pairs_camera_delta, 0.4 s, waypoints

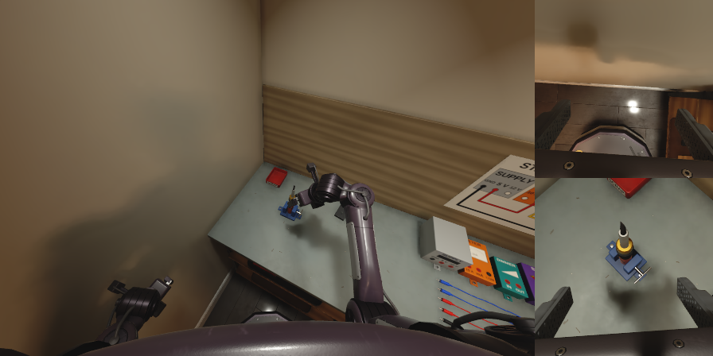R 142 83 716, -18 26 95, 92 -30 25, 110. L -366 399 595, -31 49 81, 48 -66 58, 110. Base. Camera 822, 0 -66 -75

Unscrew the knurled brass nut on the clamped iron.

R: position x=-15 y=-7 z=+1 rotation rx=-4.8 ry=+8.0 rz=+8.0 | L: position x=+0 y=+0 z=+0 rotation rx=+0.0 ry=+0.0 rz=+0.0 | base forward=+0 left=+0 turn_left=+0.0
